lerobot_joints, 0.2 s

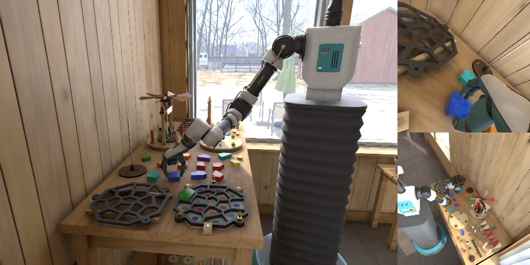R joints 3 32 77 -4 -69 74, 392 -555 26, 0 0 -100, 32 -95 0, 39, tips 15 17 124, 24 71 125, 6 71 125, -10 40 63, -21 39 57. Torso joints 461. Base. Camera 1229 -104 489, -89 -36 -29, -37 93 0
{"j1.pos": 2.6, "j2.pos": 31.9, "j3.pos": 77.4, "j4.pos": -4.1, "j5.pos": -68.5, "j6.pos": 74.4, "grip.pos": 41, "thumb_x.pos": 15.4, "thumb_y.pos": 16.8, "thumb_z.pos": 124.4, "index_x.pos": 23.8, "index_y.pos": 71.3, "index_z.pos": 125.4, "middle_x.pos": 6.5, "middle_y.pos": 71.1, "middle_z.pos": 125.4, "ring_x.pos": -10.1, "ring_y.pos": 40.3, "ring_z.pos": 63.4, "little_x.pos": -21.0, "little_y.pos": 38.8, "little_z.pos": 57.1, "t1.pos": 461.4, "forward.pos": 0.0, "left.pos": 0.0, "turn_left.pos": 0.0}

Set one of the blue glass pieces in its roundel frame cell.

{"j1.pos": 1.9, "j2.pos": 33.2, "j3.pos": 80.7, "j4.pos": -2.5, "j5.pos": -70.8, "j6.pos": 73.7, "grip.pos": 26, "thumb_x.pos": 16.3, "thumb_y.pos": 33.3, "thumb_z.pos": 121.4, "index_x.pos": 23.0, "index_y.pos": 63.6, "index_z.pos": 123.5, "middle_x.pos": 6.3, "middle_y.pos": 64.2, "middle_z.pos": 123.6, "ring_x.pos": -10.2, "ring_y.pos": 40.4, "ring_z.pos": 61.4, "little_x.pos": -20.1, "little_y.pos": 39.3, "little_z.pos": 55.0, "t1.pos": 461.4, "forward.pos": -0.1, "left.pos": 0.1, "turn_left.pos": 0.0}
